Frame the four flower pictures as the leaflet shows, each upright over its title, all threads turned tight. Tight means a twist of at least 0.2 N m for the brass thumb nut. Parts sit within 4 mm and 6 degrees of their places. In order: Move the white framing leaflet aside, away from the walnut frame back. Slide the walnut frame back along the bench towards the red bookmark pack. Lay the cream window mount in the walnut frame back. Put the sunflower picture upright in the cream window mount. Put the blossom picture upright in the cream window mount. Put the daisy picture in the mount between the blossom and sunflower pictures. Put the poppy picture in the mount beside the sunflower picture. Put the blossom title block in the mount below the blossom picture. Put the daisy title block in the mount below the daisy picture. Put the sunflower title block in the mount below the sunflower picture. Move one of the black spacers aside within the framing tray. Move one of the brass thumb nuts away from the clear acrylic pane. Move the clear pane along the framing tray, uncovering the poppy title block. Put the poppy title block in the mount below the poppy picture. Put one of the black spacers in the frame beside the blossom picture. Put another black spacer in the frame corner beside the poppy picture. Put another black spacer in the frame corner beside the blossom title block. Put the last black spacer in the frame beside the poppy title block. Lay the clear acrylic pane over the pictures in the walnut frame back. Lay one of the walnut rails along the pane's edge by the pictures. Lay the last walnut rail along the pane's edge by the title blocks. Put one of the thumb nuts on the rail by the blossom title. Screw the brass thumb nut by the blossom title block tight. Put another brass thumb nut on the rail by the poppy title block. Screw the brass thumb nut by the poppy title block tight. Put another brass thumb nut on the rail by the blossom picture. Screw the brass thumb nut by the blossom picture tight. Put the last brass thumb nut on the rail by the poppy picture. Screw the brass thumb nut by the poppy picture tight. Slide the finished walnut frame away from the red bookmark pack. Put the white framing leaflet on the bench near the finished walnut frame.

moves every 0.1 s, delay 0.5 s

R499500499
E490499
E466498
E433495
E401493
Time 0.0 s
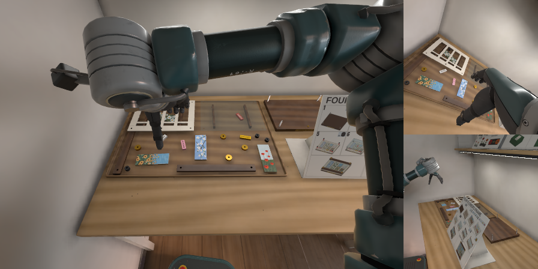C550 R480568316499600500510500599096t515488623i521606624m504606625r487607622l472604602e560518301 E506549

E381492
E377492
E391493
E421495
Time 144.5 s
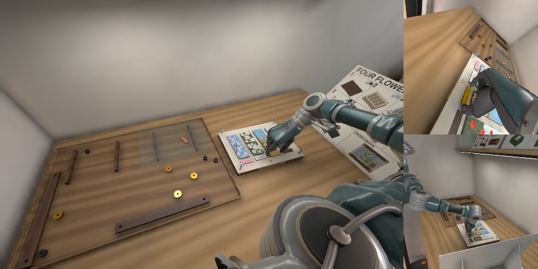C547 R577628348500600500404500472032t515514624i515579625m506543573r490541563l478539558e612553283 E462546

R452480501500506500500t500504500
R440487502500507500500i500497500
R437492502500508500500t500507499i501492499m500500498r500500499l500500498
R435496501500508500500t500501500i500499500m500501500r500500501l500501500
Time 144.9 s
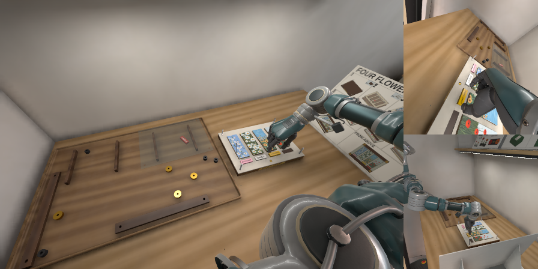C547 R577621347500600500404500472028t515516625i515576625m506543574r490541565l479539559e612552281 E462546

R435498500500508500500m500500501l500500501
R435499501500508501500l500500501
R435499501500508501500
R435500501501508500500
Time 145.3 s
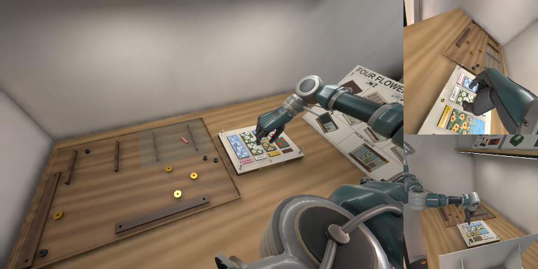C547 R559612348500600500402500479021t515521625i515571625m506543574r490541565l479539559e612551283 E462546

R434500501501508500500
R434499501501509501500
R435499501501509501500
R436500500501508500500e463506538
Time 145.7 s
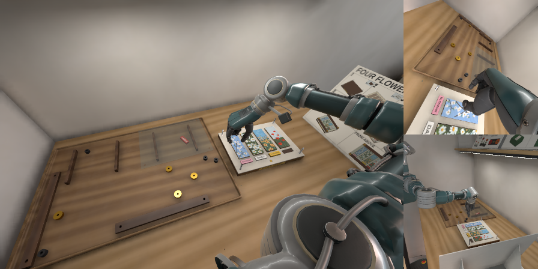C547 R532611349501600500400501491019t515523624i515570625m506543574r490540566l479539560e607552294 E462546

R436500500500508500500e457503537
R435499501501508500500
R435500501501508500500
R436500501501508500500
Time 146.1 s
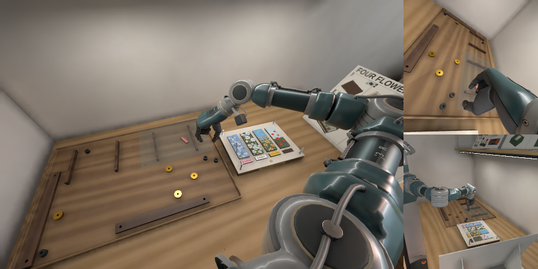C547 R504611350501600500400501503019t515523625i515570625m506543574r490540566l478539560e597554309 E462546

R436499501501509501500
R436499501501509501500e443499519
R436499502501508500500
R436500502501508500500
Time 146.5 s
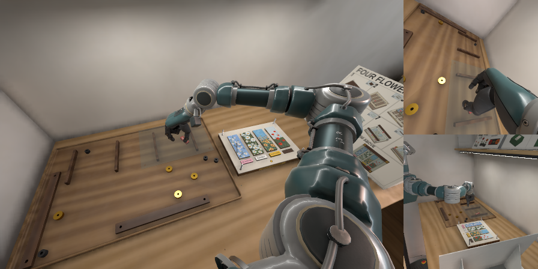C547 R480611350501600499401501514019t515523625i515570625m506543574r490540566l478539560e578557325 E462546

R435500501501508500500
R436500502501509500500
R436500502501509500500
R437503502501508500500e435502488
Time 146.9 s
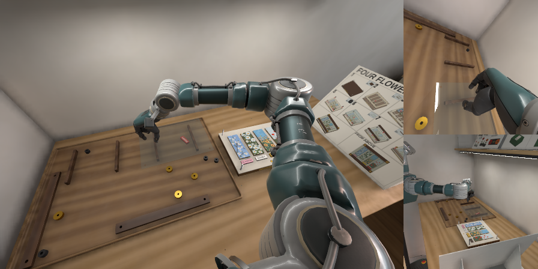C547 R452611351500600499403500526019t515523625i515570625m506543574r490540566l478539560e554558336 E462546

R437506502502508500500e432500482
R440512502502508500500
R445516502501507500500
R456520502501506501500
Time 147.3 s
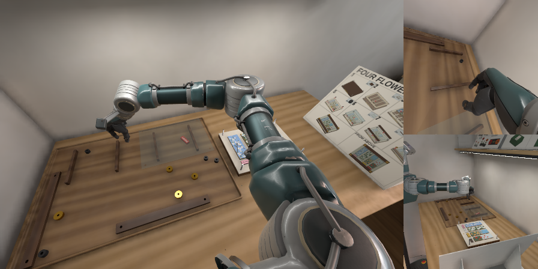C547 R425611352500600499407501536019t515523625i515570625m506543574r490540566l478539560e526558338 E462546

R468523501502505501500
R482522501
R492518501501502500500
R498511501
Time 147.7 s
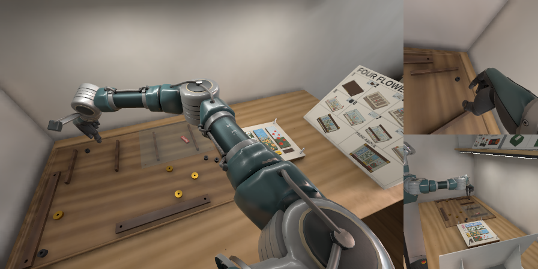C547 R398612353500600499412501547019t515523625i515570625m506543574r490540566l478539560e498559331 E462546

R500504500
hold
hold
hold
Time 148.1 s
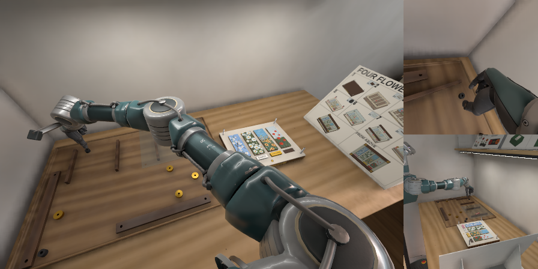C547 R381621353500600499416500554019t515523625i515570625m506543575r490540566l478539560e481564320 E462546

hold
R501499498
R502499498
hold
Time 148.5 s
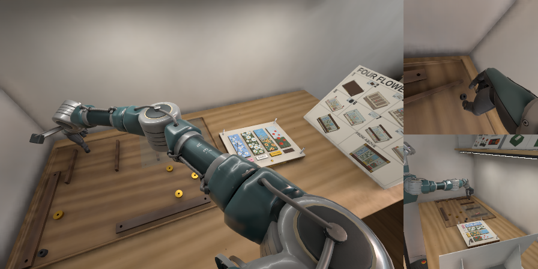C547 R379625354500600500417500555019t515523625i515570625m506543574r490540566l478539560e479566318 E462546

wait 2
R500506498
R500513498
R501516498
R501514498t500504500i500497500
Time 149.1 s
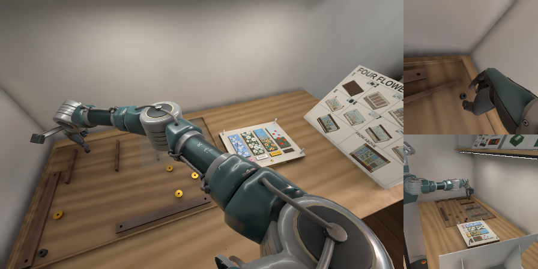C547 R380625354500600500417500555019t515523625i515570625m506543574r490540566l478539560e480566318 E462546

R501509498t500506500i500495500
R501505498t500506500i500495500
R501503499t500505500i500495500
Rt500505500i500495500
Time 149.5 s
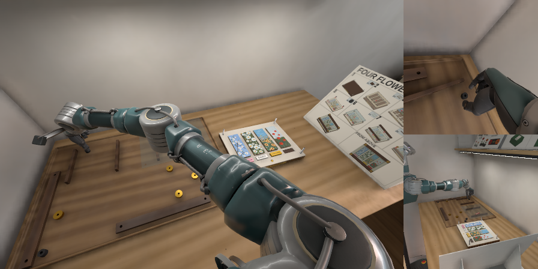C547 R379627354500600500417500555019t515523625i515570625m506543574r490540566l478539560e479567318 E462546

Rt500504500i500495500
Rt500505500i501494500
Rt500505500i501493500
Rt500502499i500496499
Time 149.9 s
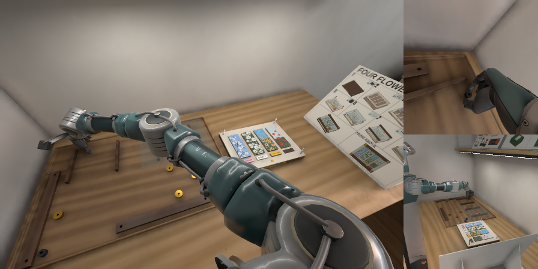C547 R380632354500600500417500555012t515528625i515566626m506543574r490540566l478539560e479570317 E462546

R501500497t500506498i501492497m500500498r500500498l500500499
R502493496t501511496i502488495m500500497r500500497l501500497
R505485494t501512496m500500497r500500497e507490507
R515484484m500500497r500500497l501501497e521486519
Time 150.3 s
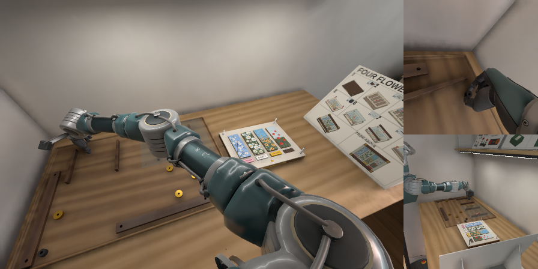C547 R379632354500600500417500555005t515533625i515563626m506543574r490540566l478539560e478570317 E462546

R525490472m500500497r500500497
R533496463m500500497r500500497l500500498
R537496457m500500497r500500497l500500498
R541498453e534494518
